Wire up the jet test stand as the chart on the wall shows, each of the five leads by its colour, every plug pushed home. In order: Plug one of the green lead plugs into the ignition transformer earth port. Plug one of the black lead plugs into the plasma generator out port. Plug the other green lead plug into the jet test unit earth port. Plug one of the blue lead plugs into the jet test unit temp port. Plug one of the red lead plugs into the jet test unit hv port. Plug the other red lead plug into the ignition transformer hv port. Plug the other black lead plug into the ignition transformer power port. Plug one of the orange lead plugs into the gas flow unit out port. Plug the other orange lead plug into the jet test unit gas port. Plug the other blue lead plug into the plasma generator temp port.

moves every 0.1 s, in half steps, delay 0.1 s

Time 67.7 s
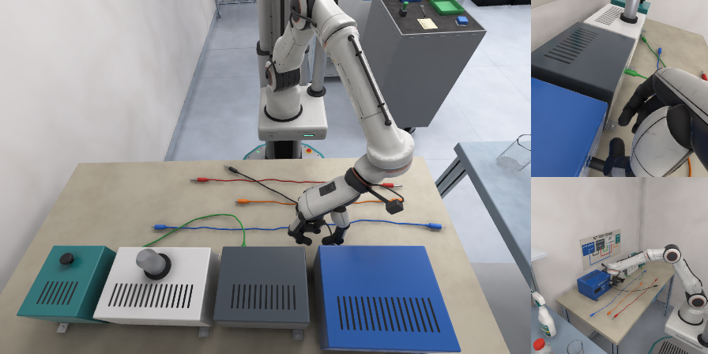C554 R517660311498593462400501508009t524545655i525589657m509562604r486557589l469556580e522563430

R388498512500506500500r500500503l500500502
R389496510499508502500r500500503l500500502
R387498510499510502500l500500503
R391498511499508502500
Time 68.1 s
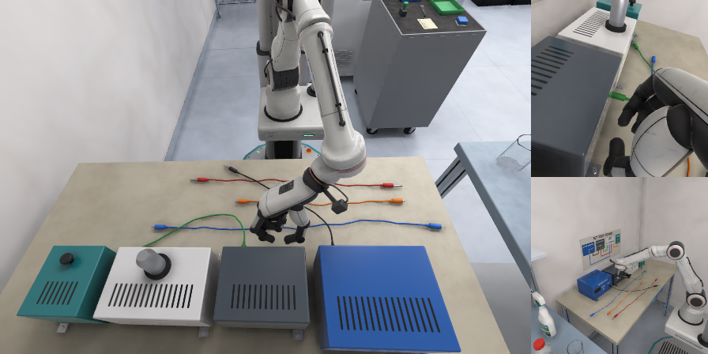C554 R493660313496593462401501512009t524545655i525589657m509561605r486557593l469556582e513561432

R391498511499508502500l501500502
R391498511499508502500
R391500511499508502500
R388498512499508502500
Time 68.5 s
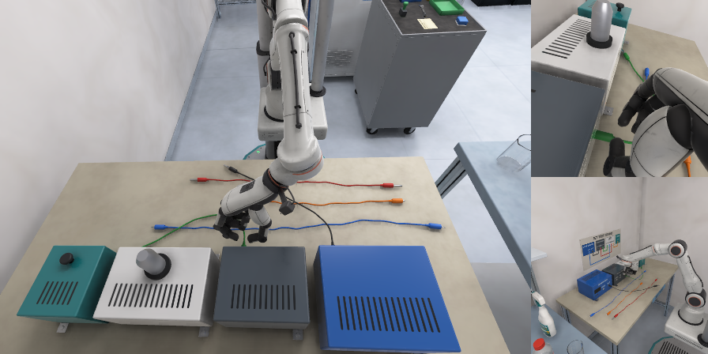C554 R469660315495593463402501517009t524545655i525589657m509561605r486557594l470556584e506560433

R391498511499508502500
R389498510499508502500
R391500511499508502500
R391498511499508502500
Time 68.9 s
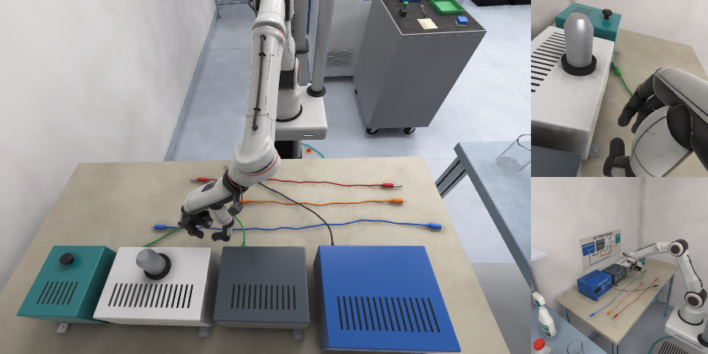C554 R445660317493593463403501523009t524545655i525589657m509561605r486557594l470556585e499561431

R389498510499508502500
R390498508499508502500
R390500508499508502500
R392504509499508502500
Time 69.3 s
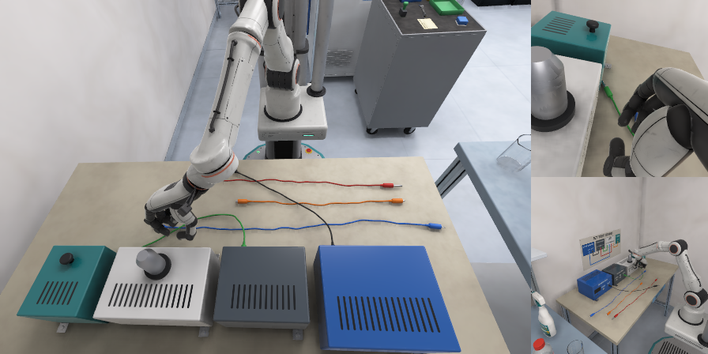C554 R420660319491593464404501528009t524545655i525589657m509561605r486557594l470556585e490565428

R393510509499508502500
R404524508499506502500
R417540508499506504500
R449546504
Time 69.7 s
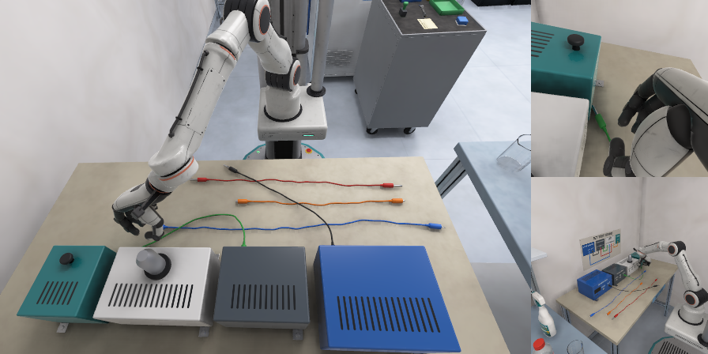C554 R398665321489593465405501532009t524545655i525589657m509561605r486557594l470556585e481571423

R485540500
R502522501499502502500
hold
R502498501
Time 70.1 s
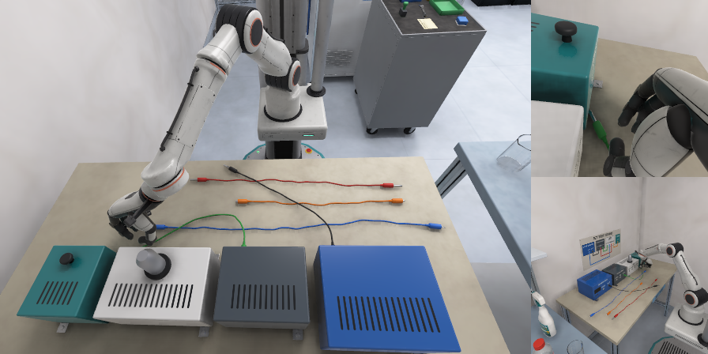C554 R393672321488593465406501534009t524545655i525589657m509561605r486557594l470556585e479573421

hold
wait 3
R502498501
hold
hold
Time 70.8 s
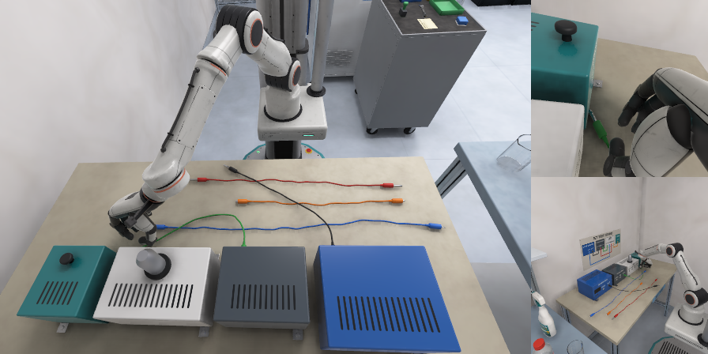C554 R394672321488593465406500534009t524545655i525589657m509561605r486557594l470556585e479574421

hold
R504510487499498502500t500498500i499502500
R505524474
R504532480500498500500
R500526494
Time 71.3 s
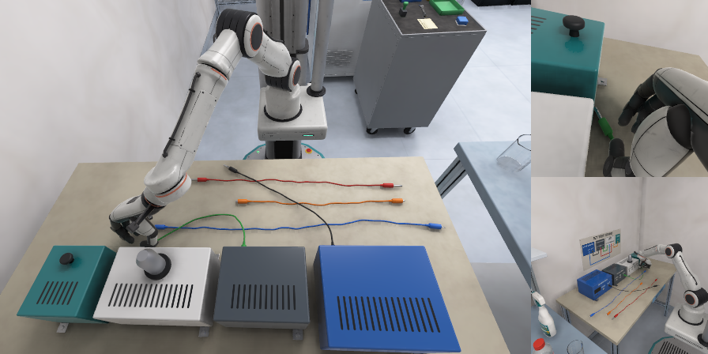C554 R394676317488593465406500533012t524543655i525590657m509561605r486557594l470556585e478577418

R495514511
R492504523
R488498534498508501500
R484498543499516502500
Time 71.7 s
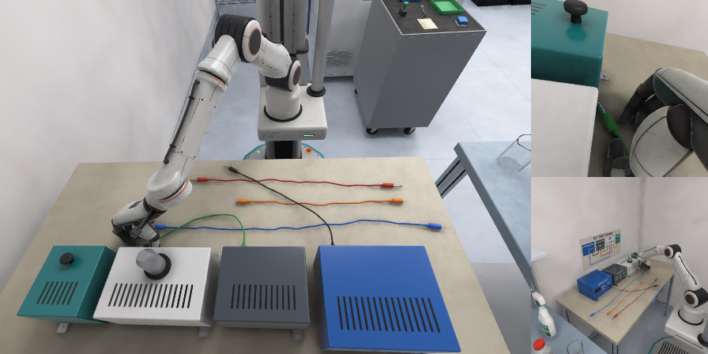C554 R393679320488593464406500533012t524543655i525590657m509561605r486557594l470556585e478576419

R483498547500522500500
R483498545500526500500
R489498538500528500500
R494496529502528501500
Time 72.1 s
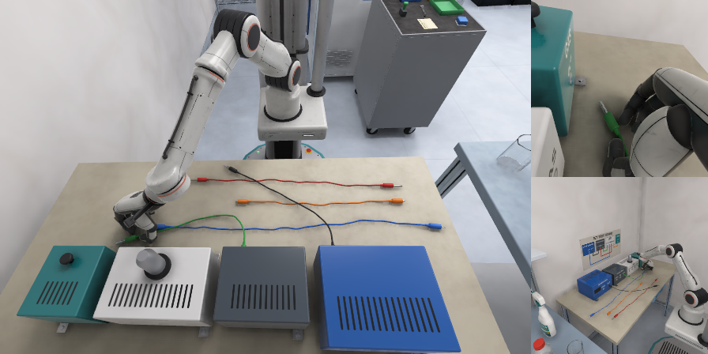C554 R389679329481592466413500549012t524543655i525591657m509561605r486557594l470556585e477575420

R500486515502530501500
R506474502500532500500
R510468488500530500500
R512468480502530501500
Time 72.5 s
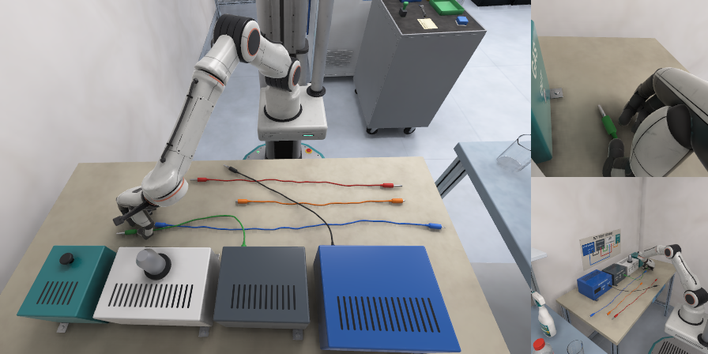C554 R388675332474592471426501567012t524543655i524591657m509561605r486557594l470556585e477579416

R513476475502528501500
R511484476500526500500
R508492486501516498500
hold
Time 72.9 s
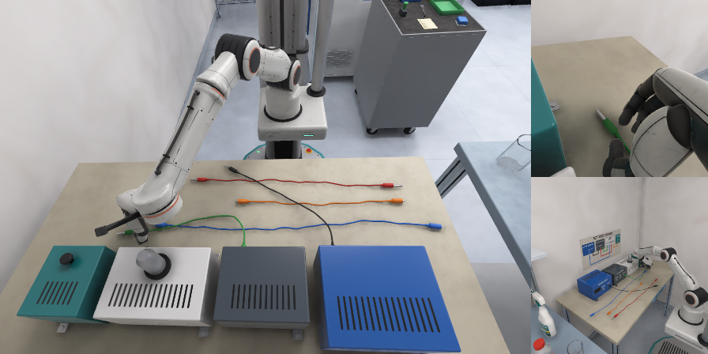C554 R390671328469592477441500581012t524543655i524591657m509561605r486557594l470556585e476588409

hold
hold
R491502504504502495500t500498500i500502500
R482508505508502488500
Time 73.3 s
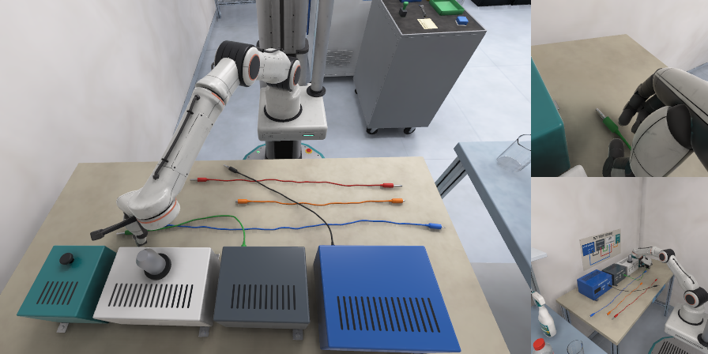C554 R390671327470593478442500581012t524543655i524591657m509561605r486557594l470556585e475590408

R473516509514502481500t500499500i500501500
R468518510514504479500
R473520507511504482500
R484520506508502488500
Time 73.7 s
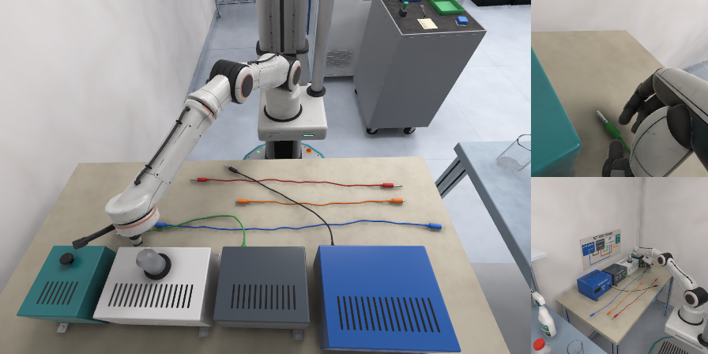C554 R385675329483598488444500583014t524541655i525592657m509561605r486557594l470556585e467607402

R493520504504500493500
R497520503
R499510502
hold
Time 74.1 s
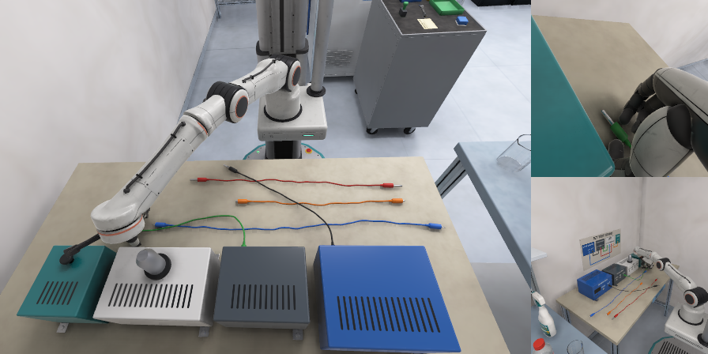C554 R383679330487599491444500583014t524541654i525592656m509561605r486557594l470556585e465613401

R502500501
hold
Rt500502500i500498500
Rt500505500i500495500
hold
R501500502i500495500
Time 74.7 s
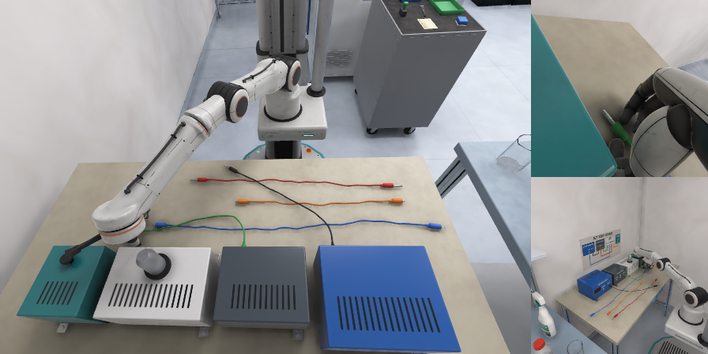C554 R383679330487599491444500583009t524545654i525589656m509561605r486557594l470556585e465613401

Rt500502500i500495500
hold
Rt500502500i500495500
Rt500499500i500499500
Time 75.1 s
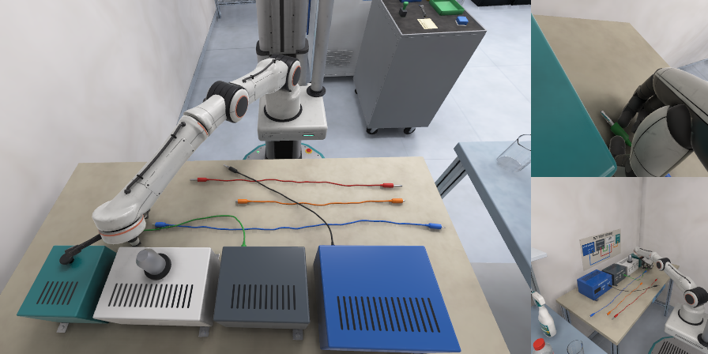C554 R383679330487599491444500583004t524547654i525584656m509561605r486557594l470556585e465613401

Rt500500499i500499499m500500496r500501496l500500497
Rm500499495r500500496
Rt500503499i500497499m500500495r500500496l501500496
R501498502496500507500m500500495r500500496l501501496
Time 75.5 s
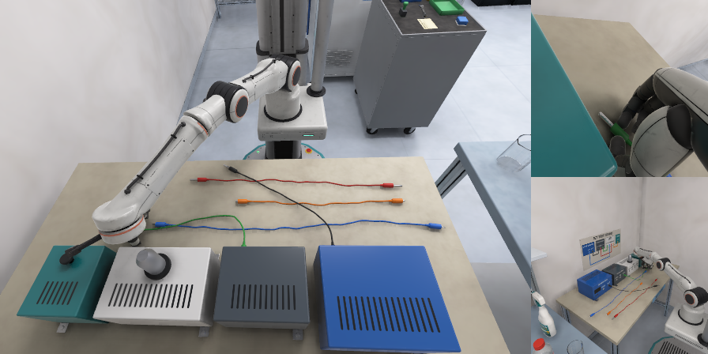C554 R383679330487599491444500583004t524547653i526583656m509561601r486557590l470556582e465613401

R501498502491500516500r500500496
R503498503488500520500t501502500m500501496r500501496l500501497
R505500504483500522500l500501497
R503500505480500528500r500502498
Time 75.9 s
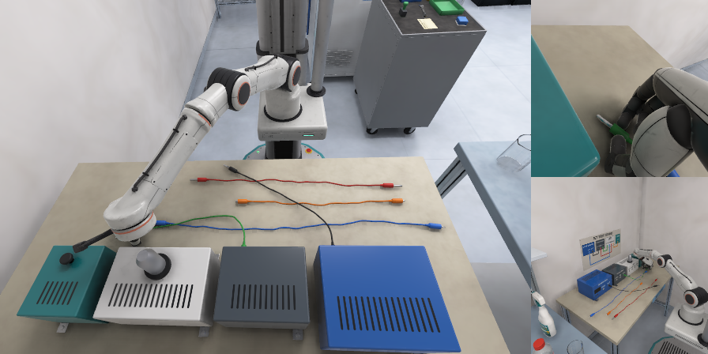C554 R383679330476596484444500583002t524549653i526582656m509562596r486558585l470557577e470598405

R505496505485500525500i500498500
R503490503492500512500
R502486501t500502500m500500499
Rt500503500i501497499
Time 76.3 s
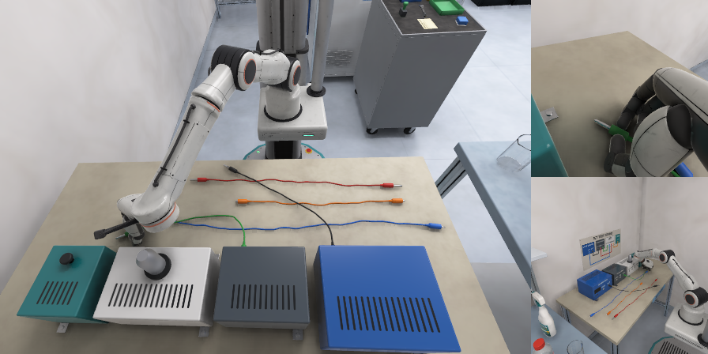C554 R382678330464590475444500583002t525549654i526582656m509562595r486559584l470558576e473591408

hold
hold
Rt500503499i500497499
R501488502t501507497i501493497m500500501l500500501
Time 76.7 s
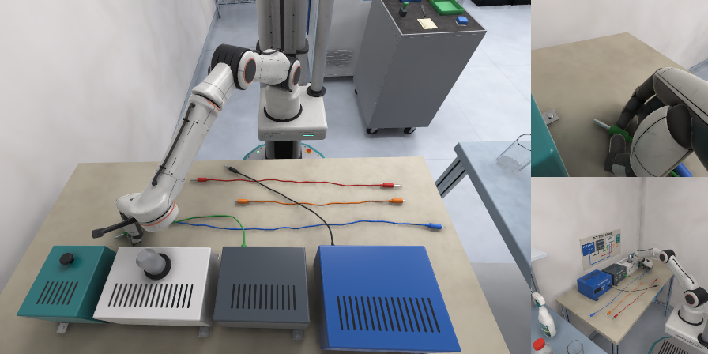C554 R382678330464590476444500583001t525549654i526581656m510562594r486559584l470558576e473591408

R501470502500496500500t501513494i502487493
R512446501500488500500t502518492i503483491m500501499r499501498l500500499
R529428502501478498500m500501497r499501497l500501497
R553428503502470499500i503483491m500501496r500501497
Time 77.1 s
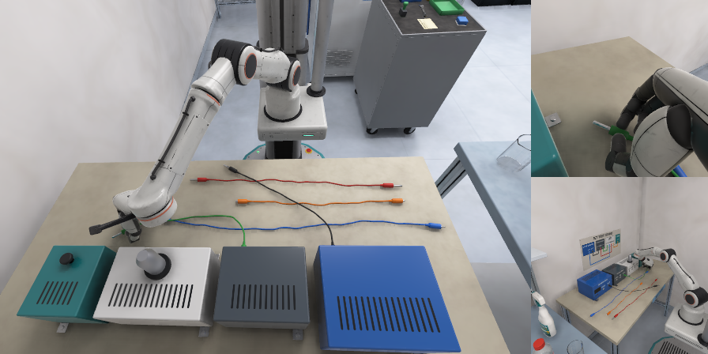C554 R384670329466590473439500579000t524551653i526580656m510563594r486560583l469558576e476583413

R572442502502466499500t503517492r500501497l501501498
R587458500502466499500m500501498
R596472500502466499500l500500499
R600484499502466499500
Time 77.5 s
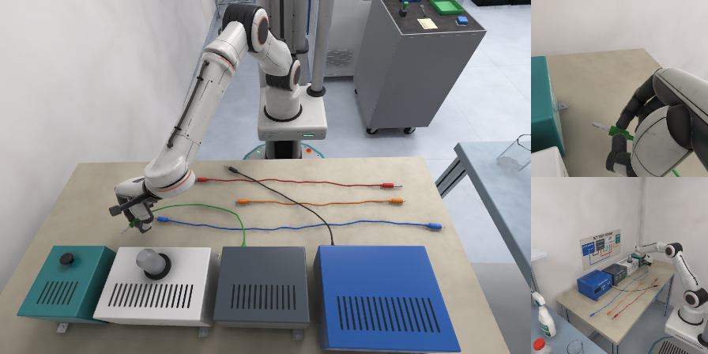C554 R401659329474591467421499561000t523551654i526580656m510564590r486561580l469559573e487568425

R598492499501466496500
R598496499503466497500
R598498499503464497500
R599502497503464497500
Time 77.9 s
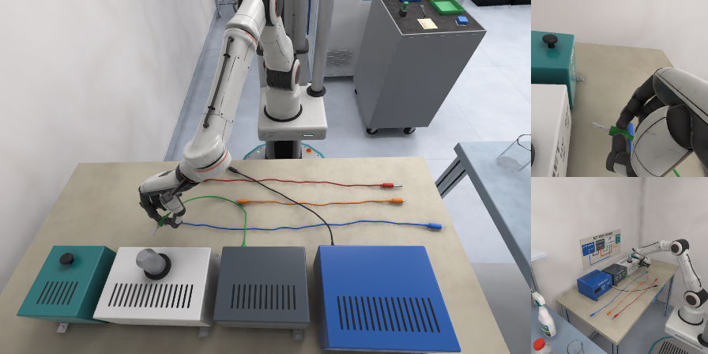C554 R423658328483592463408499539000t523551654i526580656m510564590r486561580l468559572e496560435

R599504497502464499500
R588514496502466499500
R572530495501468496500
R547540495501476496500
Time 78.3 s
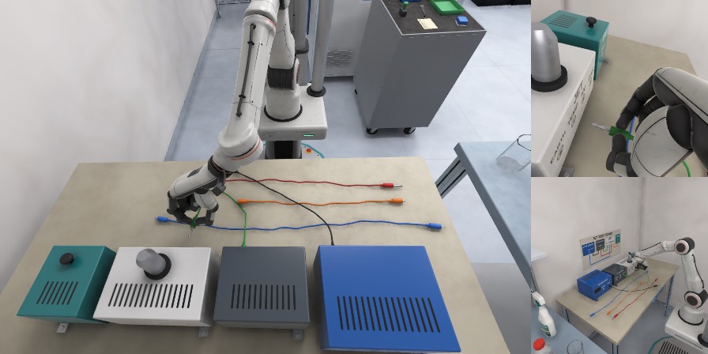C554 R444660326493592462401498513000t523551654i526579656m510564590r486561580l468559572e501556441

R519538491501484498500
R503524490
hold
R498500499t505517492m500500499
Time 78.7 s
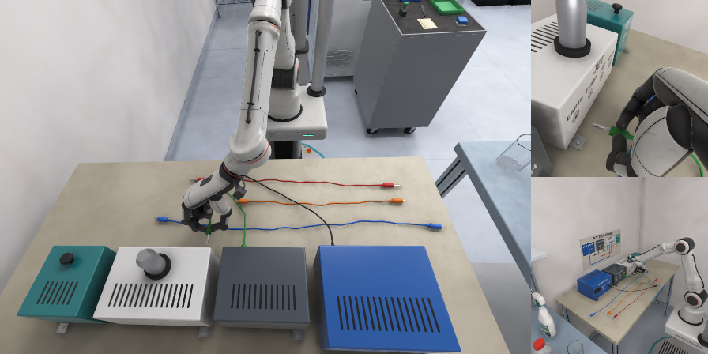C554 R449667324498593462400499503000t523551654i526579656m510564590r486561580l468559572e501557439

hold
hold
hold
hold
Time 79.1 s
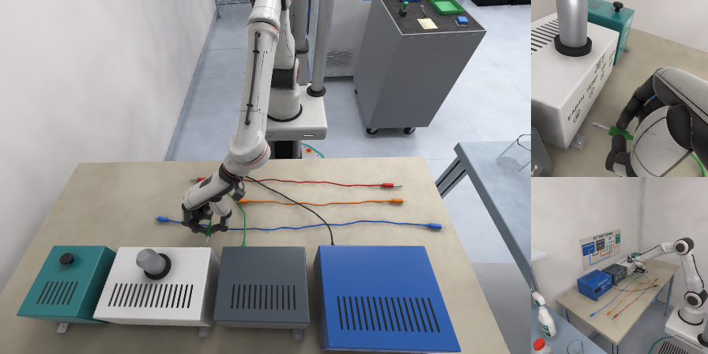C554 R448667324498592462400499504000t524551654i526579656m510564589r486561580l468559572e500557439

R499498504
hold
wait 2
R500496485502500501500
R500494471
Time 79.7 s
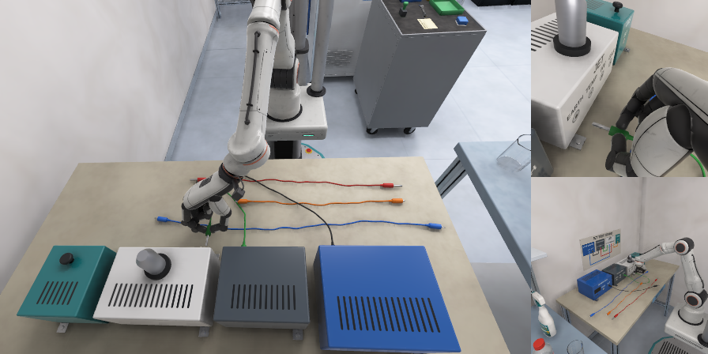C554 R448667324498593462400499504000t524551654i526579656m510564589r486561580l468559572e500557438

R500494471502502499500
R500496477
R499498481
R499498481
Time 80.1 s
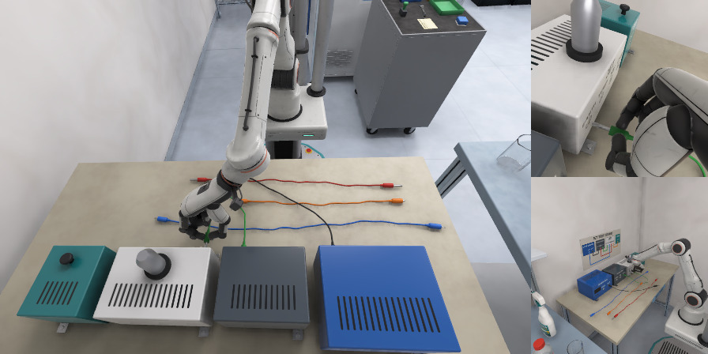C554 R448667318498593464400500505000t524551654i526579656m510564589r486561580l468559572e500560433

R499496481
R500498485
R500498492
hold
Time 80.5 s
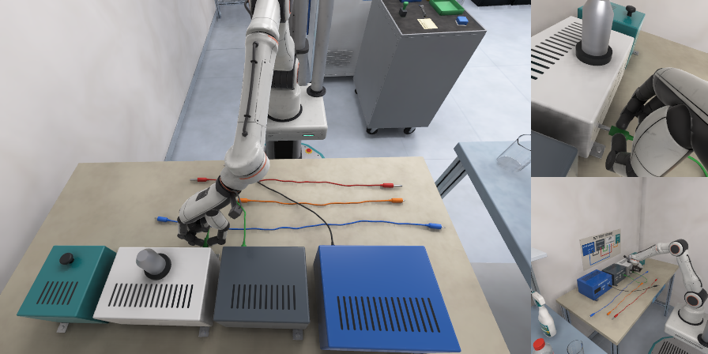C554 R448667314498593464400500505000t524551654i526580656m510564589r486561580l468559572e499561431

R501498498
hold
hold
R502498492
R504498485
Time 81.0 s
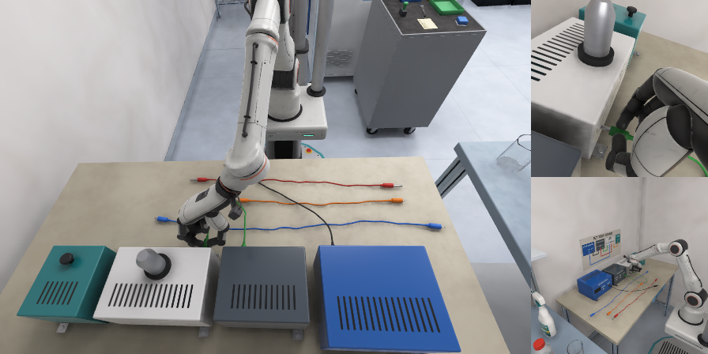C554 R448667314498593463400500505000t524551654i526580656m510564589r486561580l468559572e499562431

R504498480
R503496476
R504498472
R503498474
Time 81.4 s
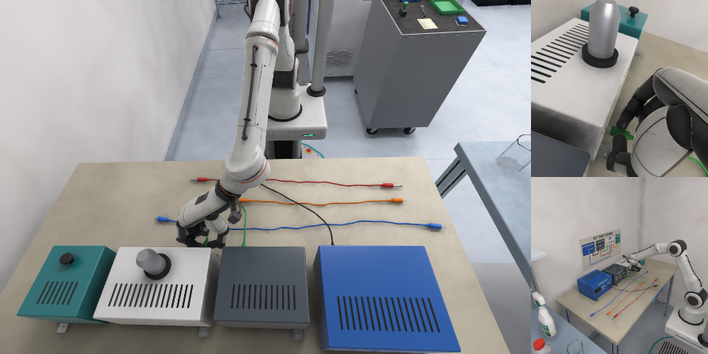C554 R448667311498593463400500505000t524552653i526580657m510564589r486561580l468559572e499563428

R503498482
R504498487499498502500t503516492
R504498487
hold
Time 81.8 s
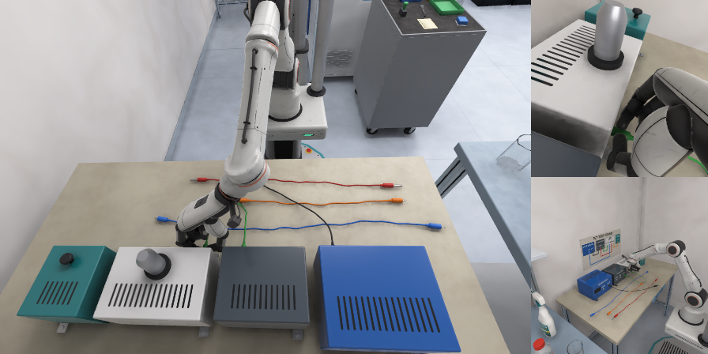C554 R448667309498593463400500505000t523552653i526580656m510564589r486561580l468559572e499564427

R503498488
R502498499
R502498507
hold
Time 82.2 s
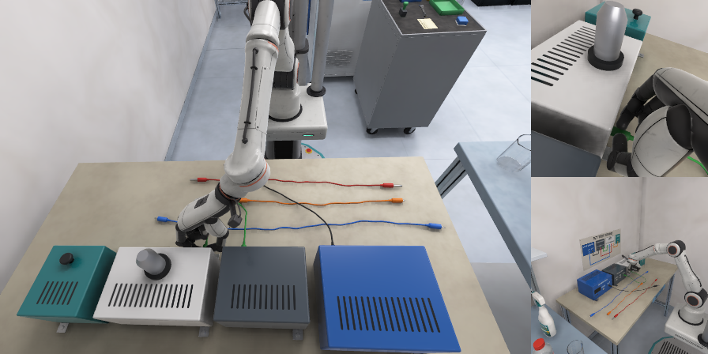C554 R448667310498593463400499505000t523552654i526580657m510564589r486561580l468559572e499563428

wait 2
Rt502509496i502491495
R502498501t499500500i500499500
Rt500499500i500501500
R502500501t500498500i500501500
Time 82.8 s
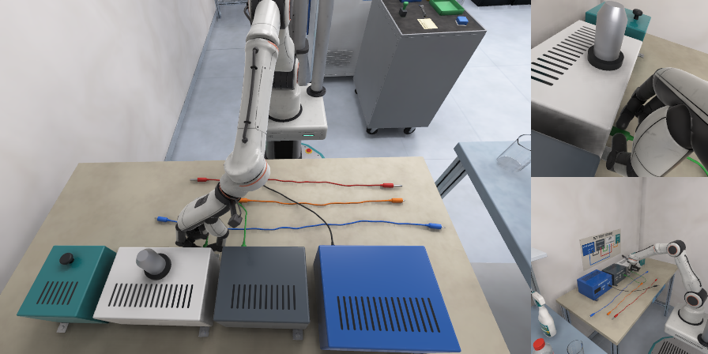C554 R448666309498593463400499504000t523551654i526581657m510564589r486561580l468559572e499563428

R502500501t501498500i500501499
R499496504t500497500i499502499
R492484514500504500500t501494500i499507499m500498506r500500504l501498503
R482474526500508500500t501496501i499507500m500497510r500499506l501496505
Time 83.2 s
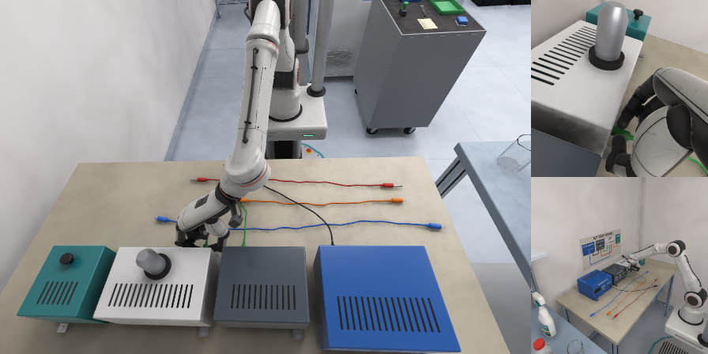C554 R448666310498593464400499505004t523548654i525584656m510564589r486561580l468559573e499563429

R474474532500520500500i500504500m499497511r500495507l501498507
R468480531500532500500m499500509r500498508
R465486528500538500500i500499500m499501506r500499507l501500503
R463492527500538500500m500500503l501500502
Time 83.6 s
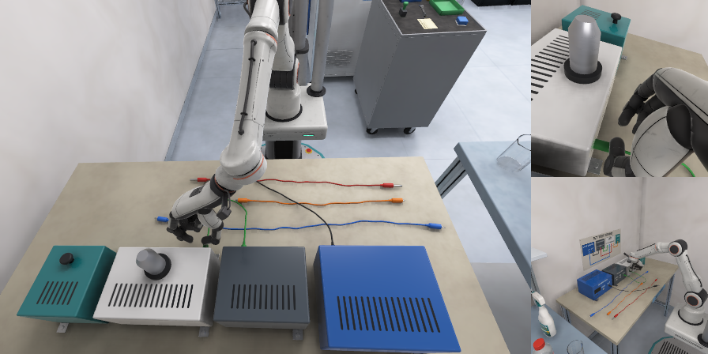C554 R442661316492593464402500522009t524545655i525589656m509561602r486557589l469556580e499563429

R463494527500538500500m500500502r500500503l500500502
R463496527502538501500l500500503
R464496525502538501500
R464498525500536500500m500501501l501500502
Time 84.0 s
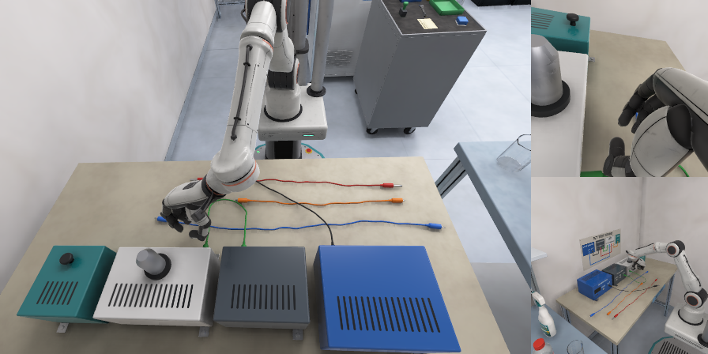C554 R433660322482593468413500549009t524545655i525589657m509561605r486557594l469556583e496566424

R462498525499538502500
R462498525501538502500
R462500525502538501500
R462502525500538500500
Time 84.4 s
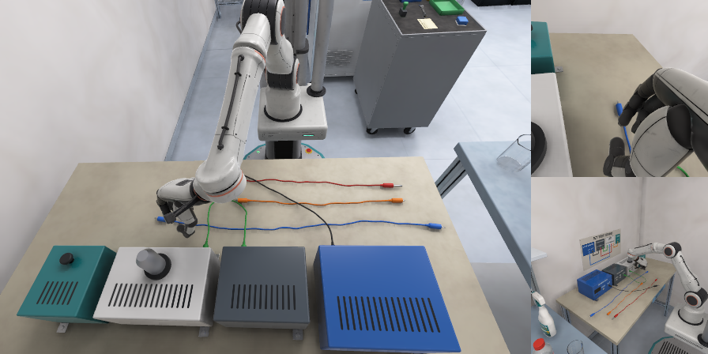C554 R424660327474593474430500571009t524545655i525589657m509562605r486557594l470556584e492571418

R462504523499538502500
R462506523499536502500
R462510523500536500500
R462514523500538500500
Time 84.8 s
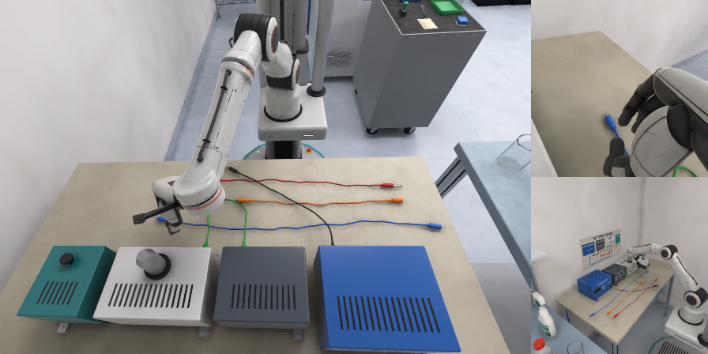C554 R416661333467593482452500588009t524545655i525589657m509562605r486557594l470556584e487579412

R470524518502538501500
R478534512502536501500
R488538507499528502500
R495532503499518502500
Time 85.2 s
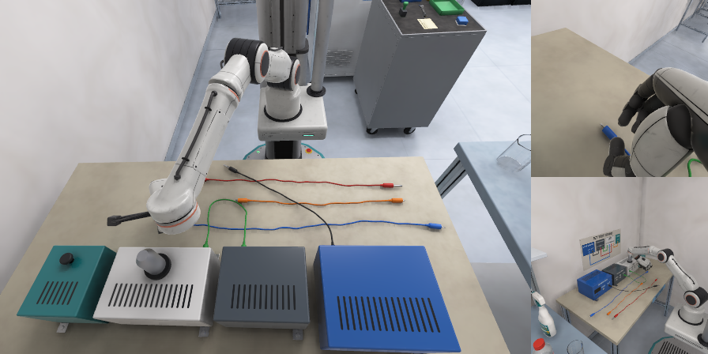C554 R410667336464593492478500598009t524545655i525589657m509562605r486557594l470556584e481591405

R499516502
R501504502500502500500
hold
hold
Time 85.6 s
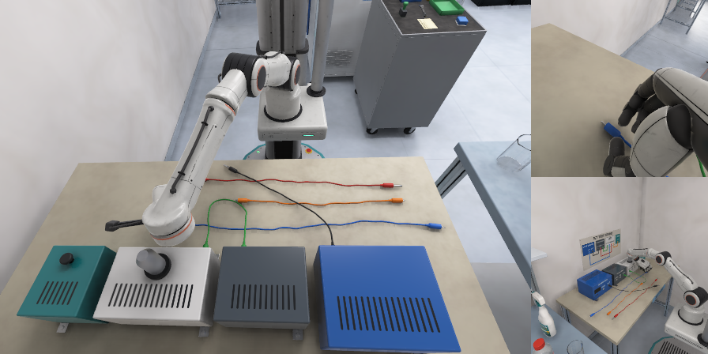C554 R409671337463593494484500599009t524545655i525589657m509562605r486557594l470556584e480594403

R495504505500496492500t500497500i499502500
R491512510502494484500t500496500i499503500
R485516515505492476500i500502500
R485518515505490474500
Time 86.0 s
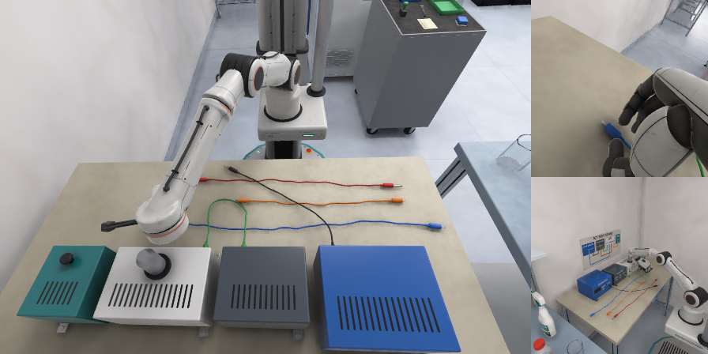C554 R408673338473596495480500598014t524542655i524592657m509562605r486557594l470556584e477595404

R486520513504492478500
R493522509502494484500
R496518505
R499516504
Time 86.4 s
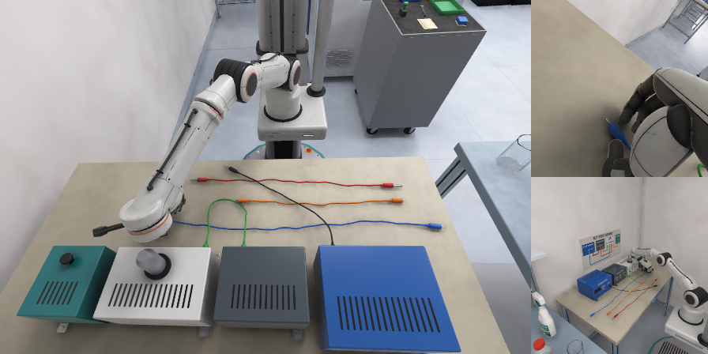C554 R407678340485599496476500597014t524541655i525592657m509562605r486557594l470556584e473598403

R501510502
hold
hold
Rt500506500i500495500
hold
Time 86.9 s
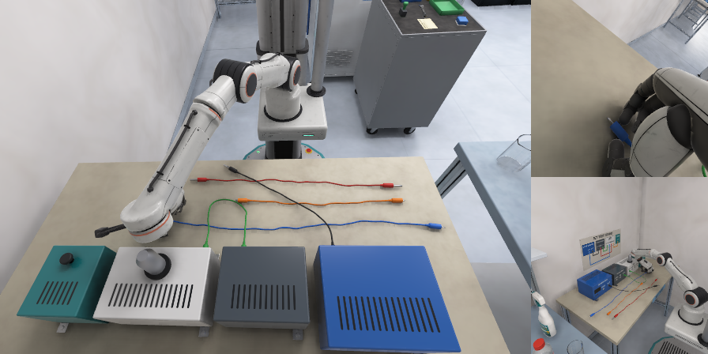C554 R406679340485599496476500597012t524543654i525591656m509562605r486557594l470556584e473598403

Ri500495500
Ri501495500
hold
Rt500502501i500496501
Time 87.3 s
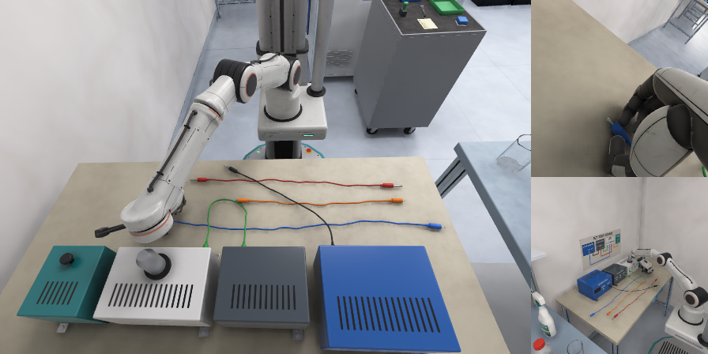C554 R406679340485599496476500597004t524547654i526584656m509562605r486557594l470556584e473598403

Rt500498500i499500500
Rt500500499i500499499m500500498r500500498l500500499
Rt500501499i500498499m500499495r500500496l500500496
Rt500502500i500497499r500500496
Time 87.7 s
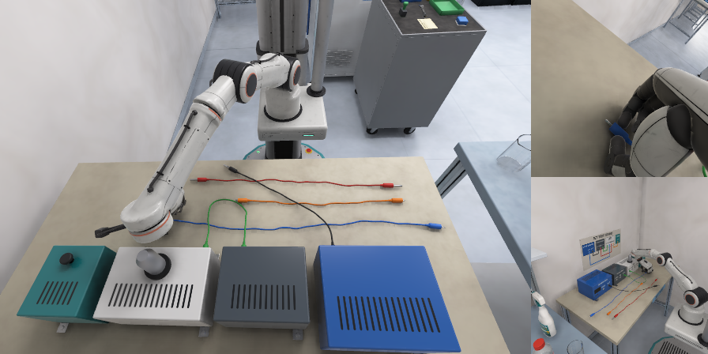C554 R406680340485599496476500597004t524547653i526583656m509562603r486557592l470556583e473598403

R501500502498500508500m500500495r500500496l501501496
R503502503493500523500t500502500m500500495r500500496l501501497
R505502504490500535500r500501496l501501497
R505502504492500537500i500498500m500501497r500501497l500501497
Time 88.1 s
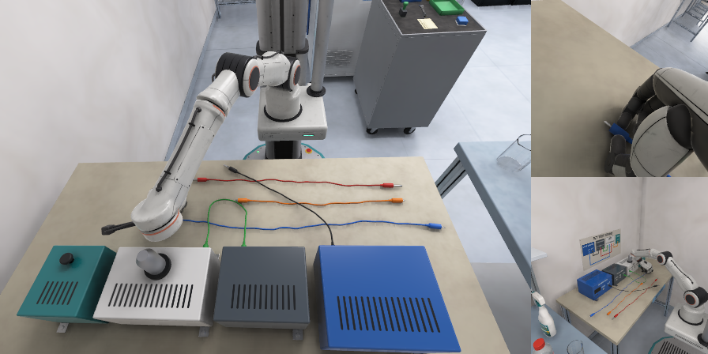C554 R406680340471595492476501597002t524549653i526582656m509561597r486557587l470557578e477592406

R503498503494500529500m500501498r499501497
R501492502r499502498
R499490502499500504500t500502500i500498499
R499492502t500503500
